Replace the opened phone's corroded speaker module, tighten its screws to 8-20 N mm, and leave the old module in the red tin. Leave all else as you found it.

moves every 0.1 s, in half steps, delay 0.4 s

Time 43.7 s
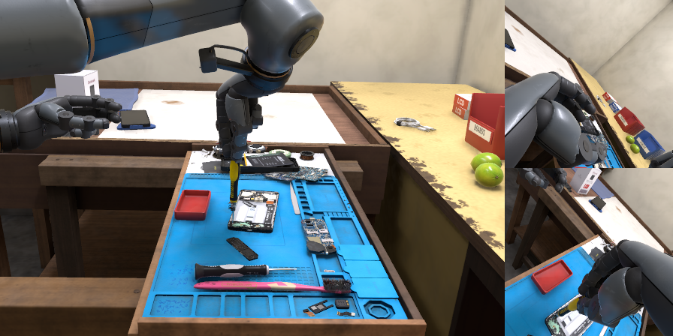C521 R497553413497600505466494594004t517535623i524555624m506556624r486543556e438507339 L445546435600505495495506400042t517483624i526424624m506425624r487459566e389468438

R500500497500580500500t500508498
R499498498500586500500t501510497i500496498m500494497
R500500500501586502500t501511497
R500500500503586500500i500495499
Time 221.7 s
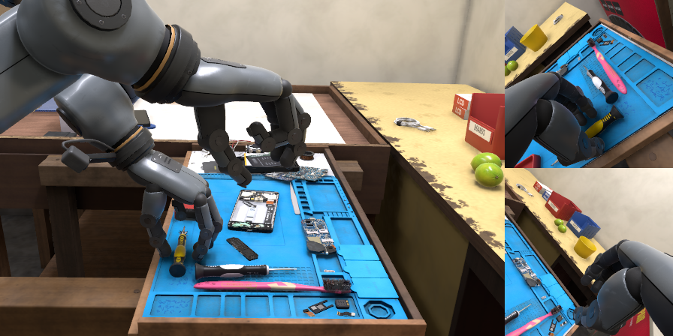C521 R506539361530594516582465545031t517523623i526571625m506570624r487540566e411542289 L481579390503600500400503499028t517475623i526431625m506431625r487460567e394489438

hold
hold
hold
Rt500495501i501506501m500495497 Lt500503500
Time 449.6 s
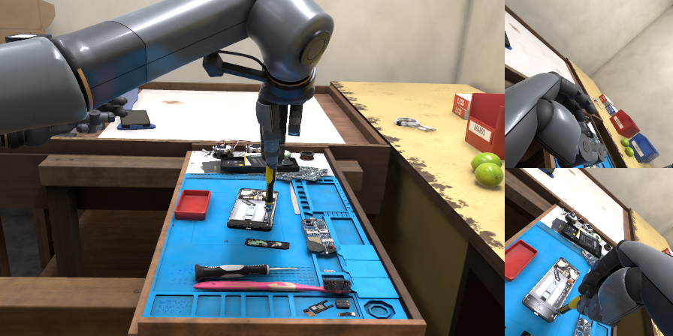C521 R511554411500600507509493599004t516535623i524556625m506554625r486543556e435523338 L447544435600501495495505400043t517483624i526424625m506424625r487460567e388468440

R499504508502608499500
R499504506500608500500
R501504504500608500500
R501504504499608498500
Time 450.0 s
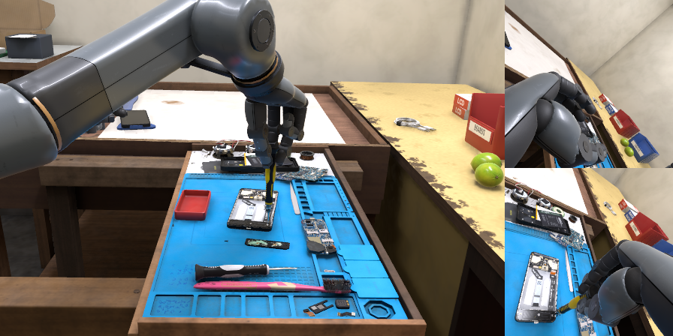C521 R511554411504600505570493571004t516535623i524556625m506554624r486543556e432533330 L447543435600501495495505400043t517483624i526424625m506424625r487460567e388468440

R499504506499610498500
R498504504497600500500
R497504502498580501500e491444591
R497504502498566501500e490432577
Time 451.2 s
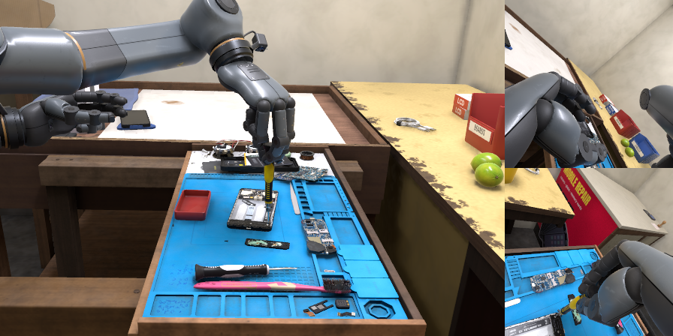C521 R510554412505600494563492423004t517535623i524556625m506553624r486543556e425516373 L447544435600501495495505400043t517483624i526424625m506424625r487460567e388468440

R496496498501454502500e518566432
R496498495500444500500e506576434
R496498495500436500500
R498498497500416500500
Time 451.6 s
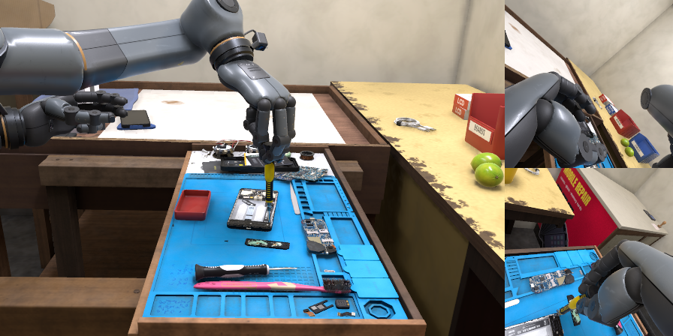C521 R511553412506600494565492425004t517535623i524556625m506553624r486543556e427519369 L447544435600501495495505400043t517483624i526424625m506424625r487460567e388468440

R498500494500396500500
R497500492500388500500
R496500495500386500500
R498500497500384500500
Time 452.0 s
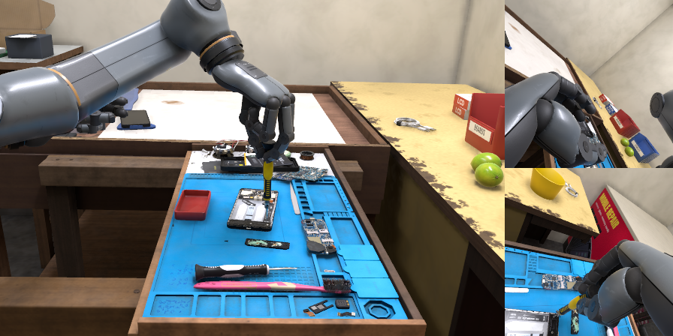C521 R510553412507600497592493461004t517535623i524556625m506553624r486543556e429533352 L447544435600501495495505400043t517483624i526424625m506424625r487460567e388468440

R500500497501386502500
R503498498501388502500
R504498499503392500500
R504496502503412500500
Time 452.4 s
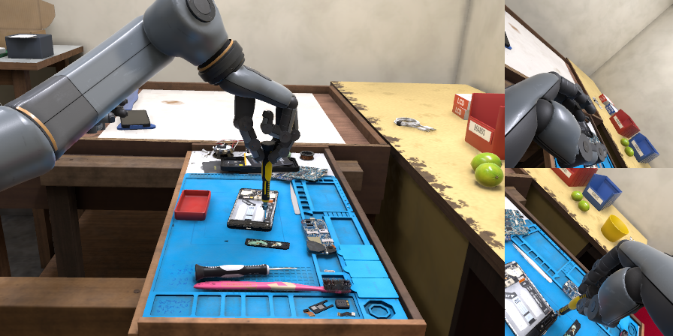C521 R509553411506600502591493541004t517535623i524556625m506553624r486543556e430538334 L447544435600501495495505400043t517483624i526424625m506424625r487460567e388468440

R502496503501434502500
R501498502501444502500
R503498500500446500500
R502498499500462500500
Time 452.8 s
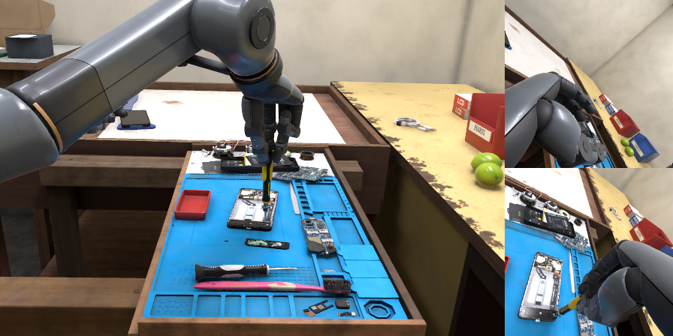C521 R510553410503600506534493594004t517535623i524556625m506553624r486543556e434528335 L447544435600501495495505400043t517483624i526424625m506424625r487460567e388468440

R498498501
hold
hold
hold
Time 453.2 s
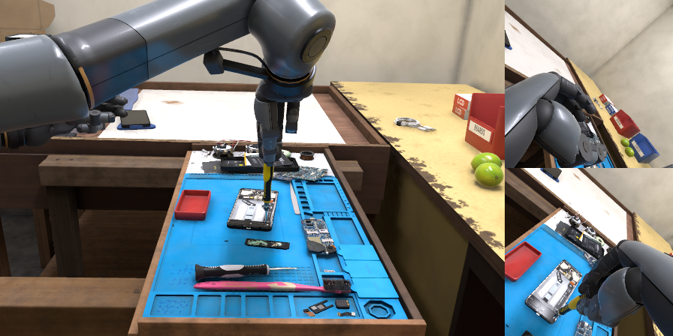C521 R510553411499600508493492599004t517535623i524556625m506553624r486543556e436514347 L447544435600501495495505400043t517483624i526424625m506424625r487460567e388468440

hold
R502502503
R507502505
hold
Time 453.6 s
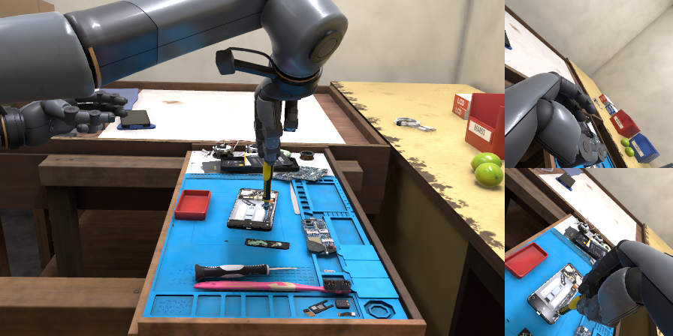C521 R510553410499600508490492599004t517535623i524556625m506553624r486543556e436514347 L447544435600501495495505400043t517483624i526424625m506424625r487460567e388468440

hold
hold
R500500500
Rt500511497m500497499
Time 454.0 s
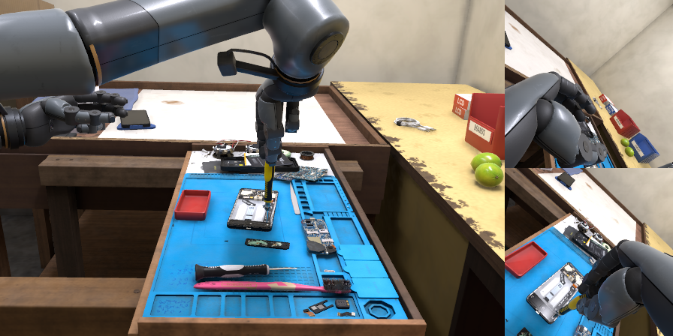C521 R511553411499600507491492599004t517535623i524556625m506553624r486543556e436511350 L447544435600501495495505400043t517483624i526424625m506424625r487460567e388468440

hold
hold
R500502500
R500504500
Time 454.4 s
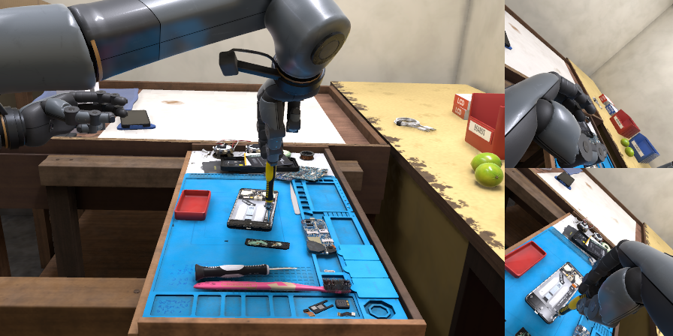C521 R511553411499600507491493599004t517535623i524556625m506553624r486543556e436511350 L447544435600501495495505400043t517483624i526424625m506424625r487460567e388468440

R500506500
R500506500
R499504498
hold
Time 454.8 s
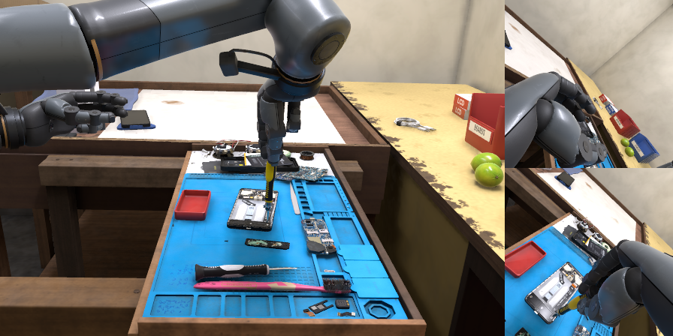C521 R511554411499600507491493599004t516535623i524556625m506554625r486543556e436511350 L447544435600501495495505400043t517483624i526424625m506424625r487460567e388468440

hold
R500504500
R500504500500502500500t502511497m500495498
R500504500500518500500
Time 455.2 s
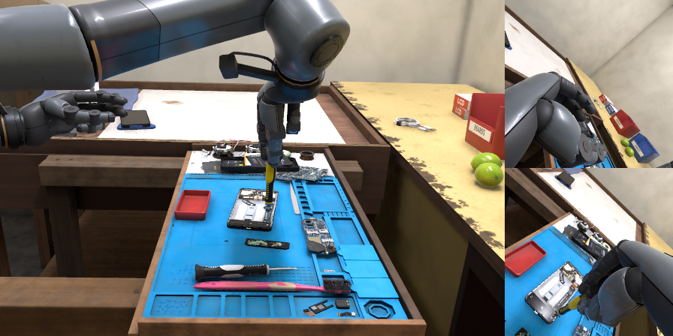C521 R511554411499600507490492599004t516535623i524556625m506554625r486543556e436512350 L447543435600501495495505400043t517483624i526424625m506424625r487460567e388468440

R502504499500536500500
R500504497500544500500
R498504501501544502500
R498504501501546502500e483554472
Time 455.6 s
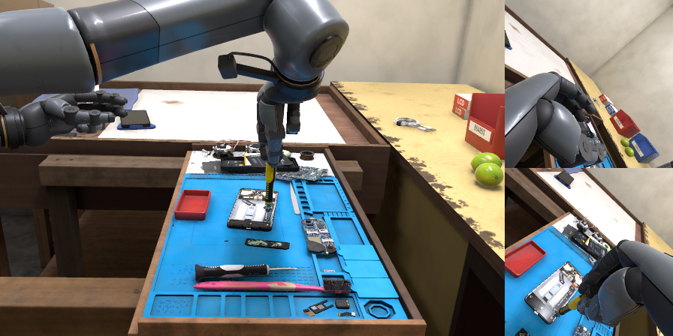C521 R511554412500600507496493600004t516535623i524556625m506554625r486543556e436515347 L447544435600501495495505400043t517483624i526424625m506424625r487460567e388468440

R500504500500566500500
R501506502500592500500
R500504503500608500500e475554497
R500504503501614502500
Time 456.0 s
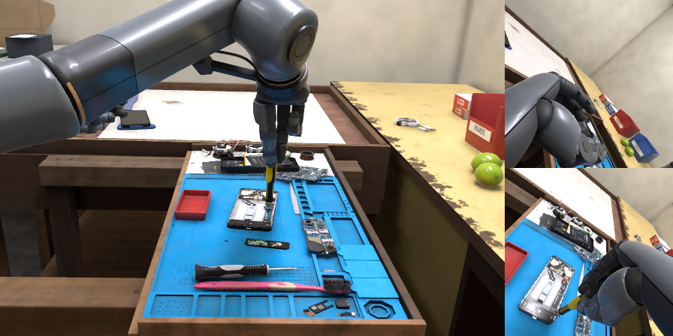C521 R511554411502600507528493596004t516535623i524556625m506554625r486543556e434528337 L447543435600501495495505400043t517483624i526424625m506424625r487460567e388468440

R499506506502616499500
R499504506500616500500
R500504503500616500500
R498504501499616498500
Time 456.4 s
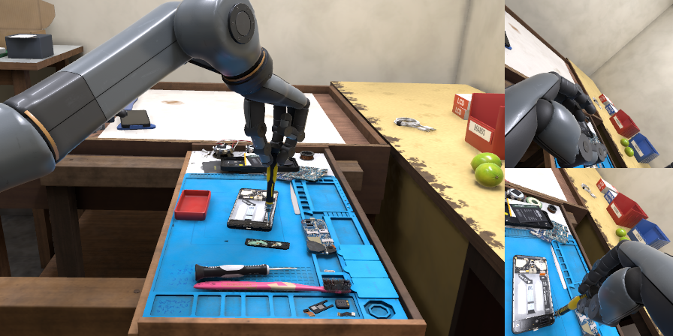C521 R512554411505600504585494552004t516535623i524556625m506554625r486543556e429538337 L447543435600501495495505400043t517483624i526424625m506424625r487460567e388468440

R497504502499600498500e496444595
R497504502499578498500e499436572
R500506500498564501500e496428562
R500506500498560501500e487418571
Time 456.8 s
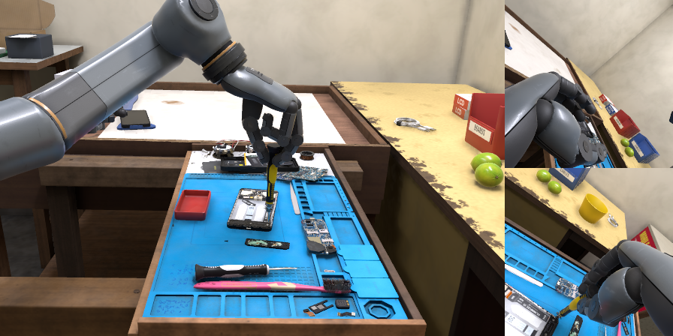C521 R512554412506600499595494471004t516535623i524556625m506554625r486543556e427535355 L447544435600501495495505400043t517483624i526424625m506424625r487460567e388468440

R500504497500542500500
hold
hold
R500504497500500500500
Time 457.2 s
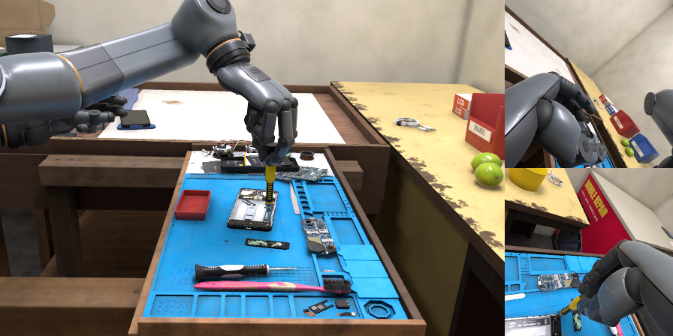C521 R511554412505600495569493428004t516535623i524556625m506554625r486543556e426519370 L447544435600501495495505400043t517483624i526424625m506424625r487460567e388468440

hold
hold
R500498500
R500492500
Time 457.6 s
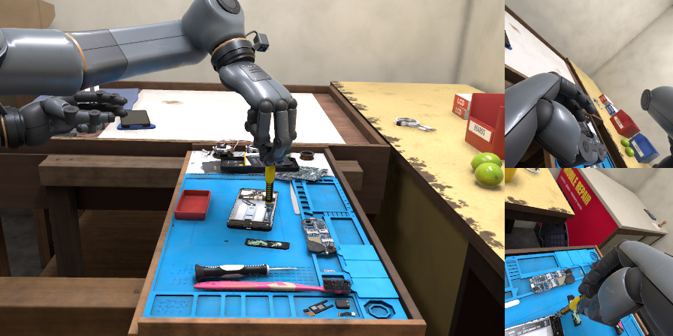C521 R511554412505600495563493423004t516535623i524556625m506554625r486543556e425516373 L447543435600501495495505400043t517483624i526424625m506424625r487460567e388468440

R500492500500482500500
R498494501500458500500e517558438
R498498497500446500500e509572434
R499498496500442500500
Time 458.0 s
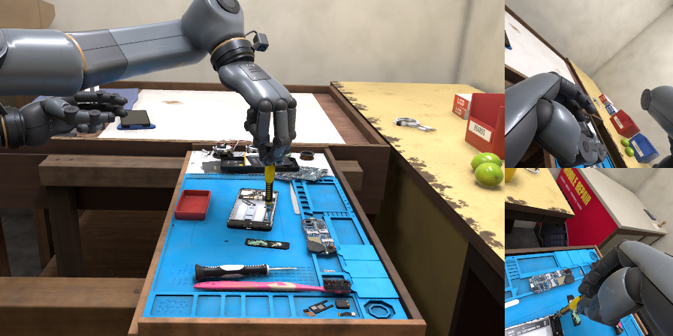C521 R511554412505600495563493423004t516535623i524556625m506554625r486543556e425516373 L447544435600501495495505400043t517483624i526424625m506424625r487460567e388468440

R498500497500424500500t503511496m500495497
R498500497500402500500
R498500497500388500500
R498500497500384500500
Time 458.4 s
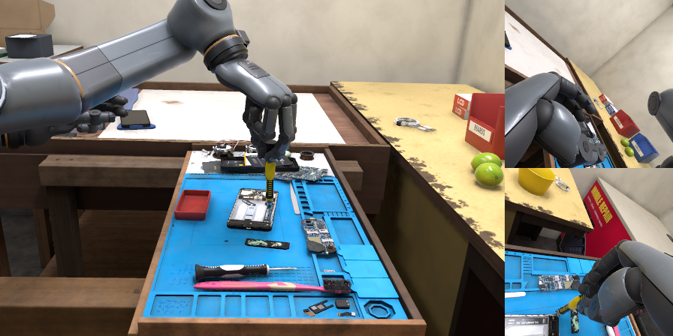C521 R511553412506600497586493450004t516535623i524556625m506554625r486543556e428529359 L447544435600501495495505400043t517483624i526424625m506424625r487460567e388468440

R499500498500384500500
R500500500501386502500
R500498500501388502500
R503498500503390500500
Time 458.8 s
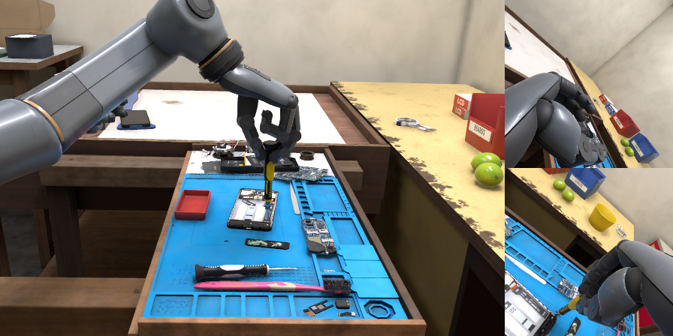C521 R510553411507600501596493526004t517534623i524556625m506553624r486543556e429538339 L447544435600501495495505400043t517483624i526424625m506424625r487460567e388468440

R501496502504408502500
R500496503502430503500
R500498503501444502500t501511497m500497498
R501498502500448500500
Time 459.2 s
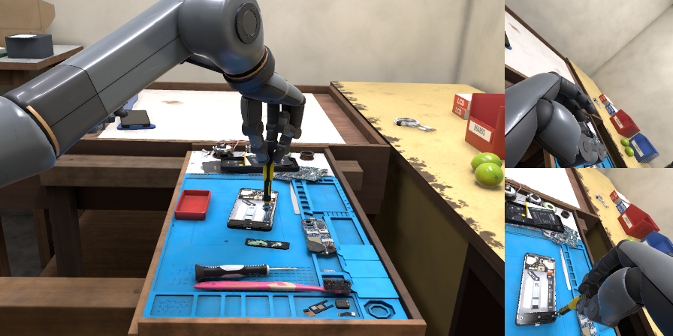C521 R510554411504600505546494589004t517534623i524556625m506553624r486543556e433531333 L447544435600501495495505400043t517483624i526424625m506424625r487460567e388468440

R501498502500456500500
R500498503500474500500
R498498501
hold
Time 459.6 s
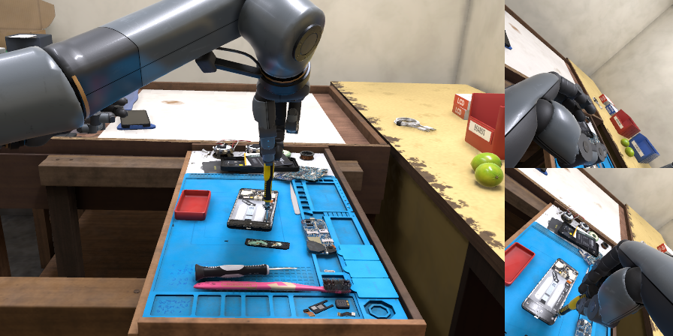C521 R510553411500600507502493600004t517534623i524556625m506553624r486543556e436519343 L447544435600501495495505400043t517483624i526424625m506424625r487460567e388468440

hold
hold
R502502499
R503504498
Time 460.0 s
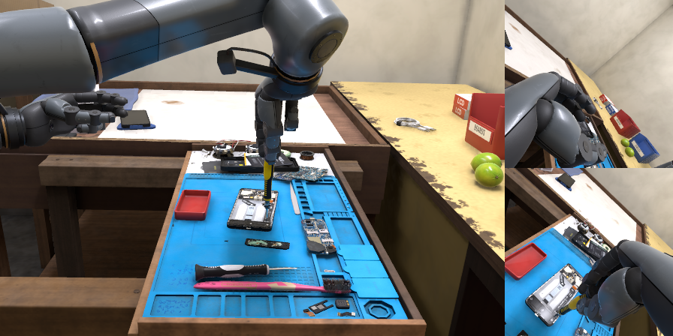C521 R510553412499600508490492599004t517535623i524556625m506554624r486543556e436512349 L447544435600501495495505400043t517483624i526424625m506424625r487460567e388468440

hold
hold
hold
R500502500
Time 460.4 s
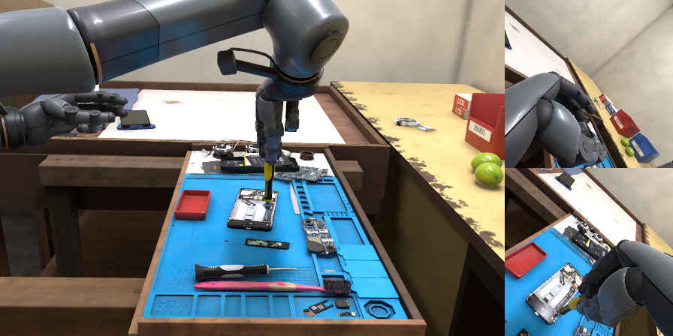C521 R511554411499600507490493599004t517535623i524556625m506554624r486543556e436512349 L447544435600501495495505400043t517483624i526424625m506424625r487460567e388468440

R500504500
R500506500
R500506500
hold
hold
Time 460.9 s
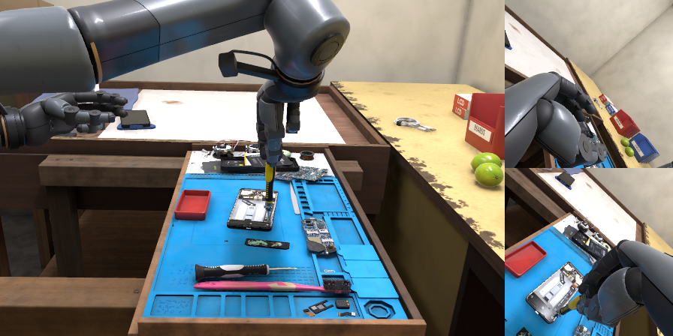C521 R511554411499600507490493599004t517535623i524556625m506554624r486543556e436512350 L447544435600501495495505400043t517483624i526424625m506424625r487460567e388468440

hold
R500504500500520500500
R500504500500540500500
R499504498500548500500
R498504501501548502500
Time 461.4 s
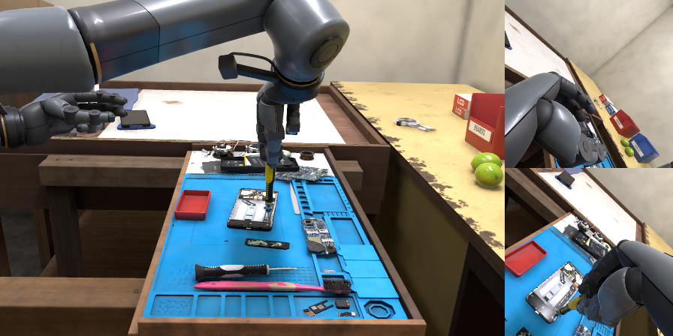C521 R511554411499600508490492599004t517535623i524556625m506553624r486543556e436512350 L447544435600501495495505400043t517483624i526424625m506424625r487460567e388468440

R498504504501554502500e479560471
R501506502500578500500
R501504502500600500500
R500504503500612500500
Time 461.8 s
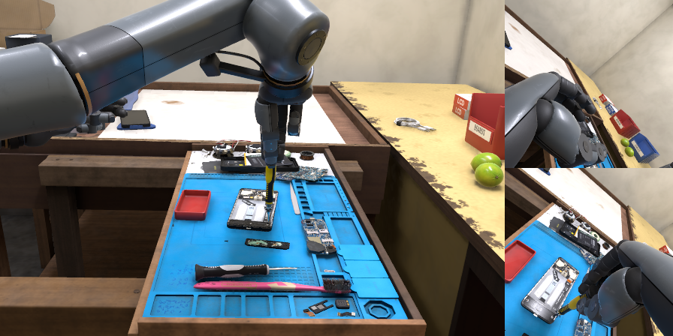C521 R511554411501600507518493598004t517535623i524556625m506554624r486543556e435526338 L447544435600501495495505400043t517483624i526424625m506424625r487460567e388468440

R499504506500616500500
R502504506502616499500
R501504504502616499500
R500504503500616500500
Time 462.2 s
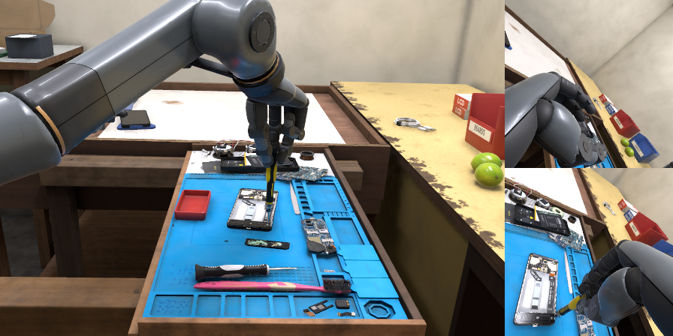C521 R511554411504600505571493570004t517535623i524556625m506554624r486543556e430537335 L447543435600501495495505400043t517483624i526424625m506424625r487460567e388468440

R500504503497610500500
R498504501497590500500e494442589
R498504501499568498500e498438565
R500506500500558500500e496430559
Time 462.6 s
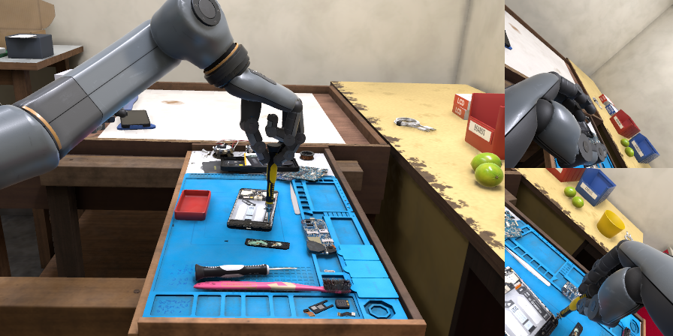C521 R511554412507600501600493493004t517535623i524556625m506554624r486543556e428536351 L447544435600501495495505400043t517483624i526424625m506424625r487460567e388468440

R500506500498552501500
R500504497498534501500e483444552
R499504498500514500500
hold
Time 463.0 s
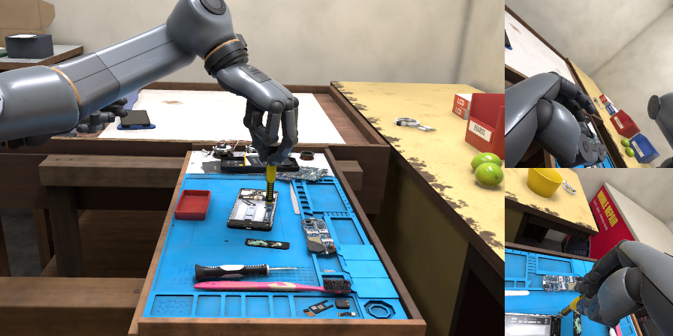C521 R511554413506600496577493437004t517535623i524556625m506554624r486543556e427522367 L447543435600501495495505400043t517483624i526424625m506424625r487460567e388468440

hold
R500496500
R500492503500496500500
R500492503500478500500
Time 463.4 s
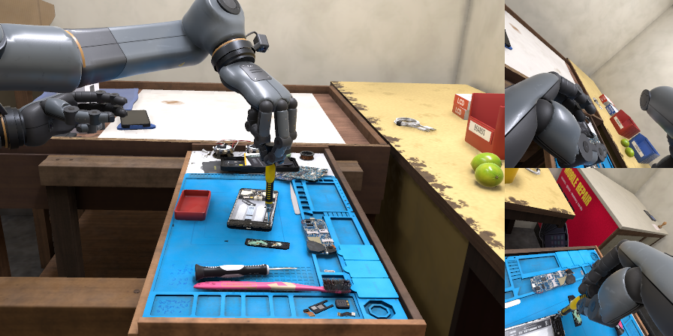C521 R511554412505600494563492423004t517535623i524556625m506554624r486543556e425515374 L447544435600501495495505400043t517483624i526424625m506424625r487460567e388468440

R499496498500458500500e519564437
R498498494500448500500e509574437
R498498497500448500500
R497500500500430500500
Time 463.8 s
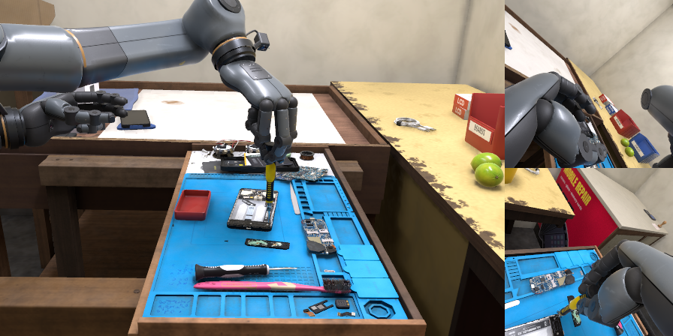C521 R511553413505600495565492425004t517535623i524556625m506554624r486543556e427518370 L447544435600501495495505400043t517483624i526424625m506424625r487460567e388468440

R497500500500404500500
R496500495500390500500
R496500495500386500500
R496500498500384500500
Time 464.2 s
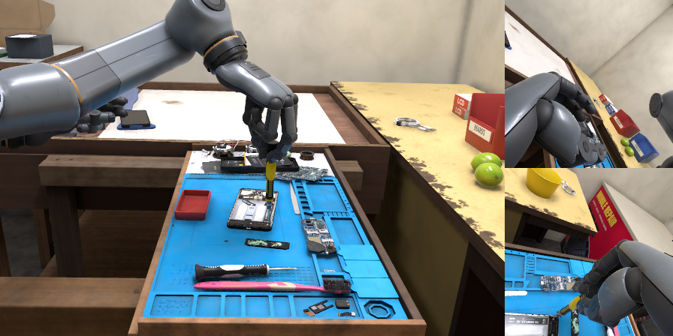C521 R511553412507600497589493455004t517535623i524556625m506554624r486543556e428531356 L447544435600501495495505400043t517483624i526424625m506424625r487460567e388468440

R497500500501384502500
R500498500501386502500
R503498498501390502500
R502496499503406500500
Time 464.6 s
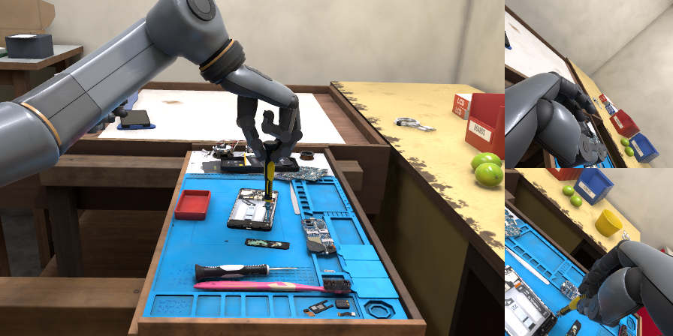C521 R510553412507600502594493534004t517535623i524556625m506554624r486543556e429538336 L447544435600501495495505400043t517483624i526424625m506424625r487460567e388468440

R501496502504426502500
R500498503501442502500
R501498502500448500500
R500498500500454500500t500511497m500496499
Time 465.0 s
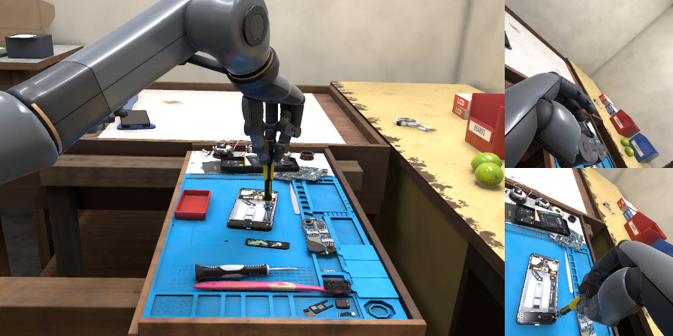C521 R510553411503600505540494591004t517535623i524556625m506554624r486543556e434529335 L447544435600501495495505400043t517483624i526424625m506424625r487460567e388468440

R500498500500474500500
R500498500500492500500
hold
hold
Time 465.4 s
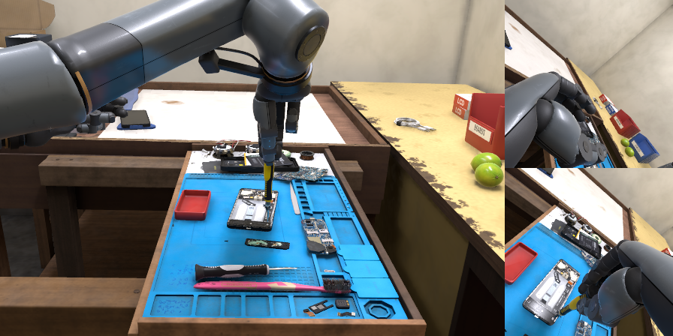C521 R510553411500600508498492600004t517535623i524556625m506554624r486543556e436515347 L447544435600501495495505400043t517483624i526424625m506424625r487460567e388468440

hold
R503502500
R504504499
hold
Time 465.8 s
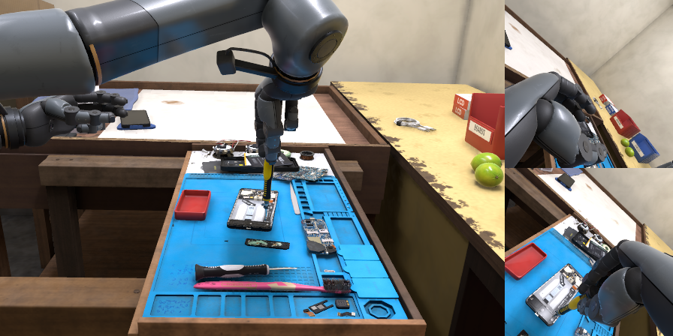C521 R510553411499600508490492599004t516535623i524556625m506554625r486543556e436513349 L447544435600501495495505400043t517483624i526424625m506424625r487460567e388468440

hold
R500500500t502511497
hold
hold
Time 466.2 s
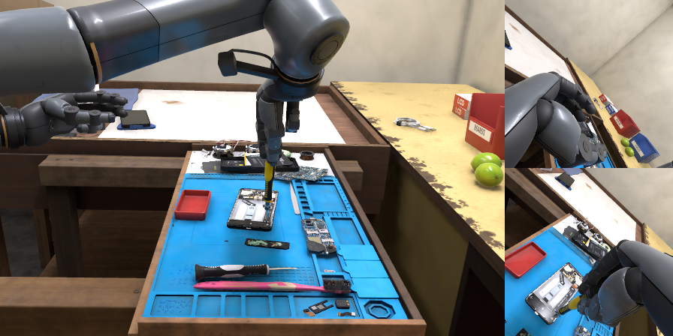C521 R511554411499600508490492599004t516535623i524556625m506554625r486543556e436512350 L447544435600501495495505400043t517483624i526424625m506424625r487460567e388468440

R501500502
R503500500
hold
hold
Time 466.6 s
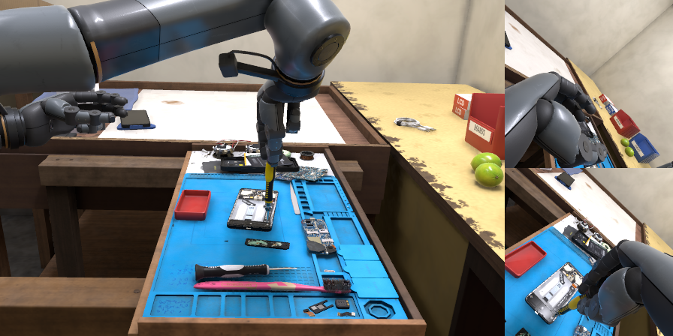C521 R511554411499600508490492599004t516535623i524556625m506554625r486543556e436512350 L447544435600501495495505400043t517483624i526424625m506424625r487460567e388468440

hold
hold
R499498498
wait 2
R499500498
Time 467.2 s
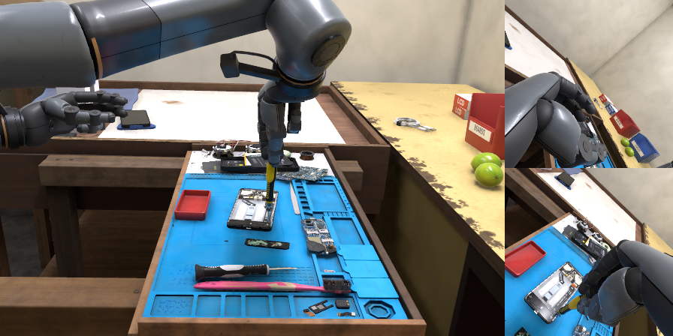C521 R511554411499600508490492599004t516535623i524556625m506554625r486543556e436510351 L447544435600501495495505400043t517483624i526424625m506424625r487460567e388468440

hold
Rt503511497m500495498
hold
R500502500
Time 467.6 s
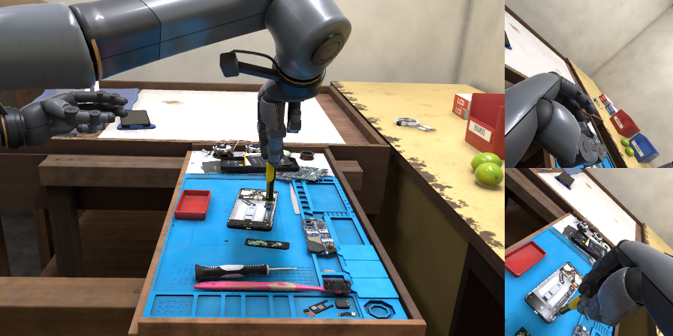C521 R511554411499600508490492599004t516535623i524556625m506554625r486543556e436511350 L447544435600501495495505400043t517483624i526424625m506424625r487460567e388468440

hold
R498504501
R498506501
hold
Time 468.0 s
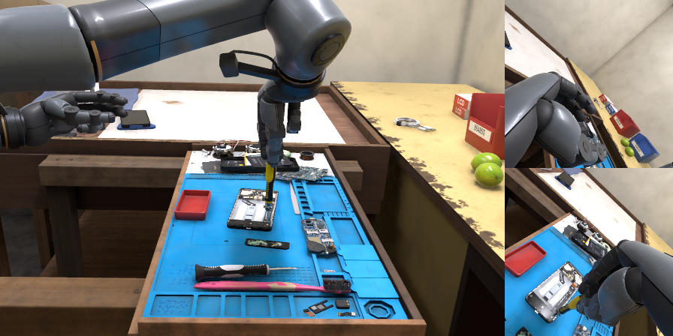C521 R511554411499600508490492599004t517535624i524556625m506553625r486543556e436511350 L447544435600501495495505400043t517483624i526424625m506424625r487460567e388468440

hold
R500498500
R500494500
R502494499
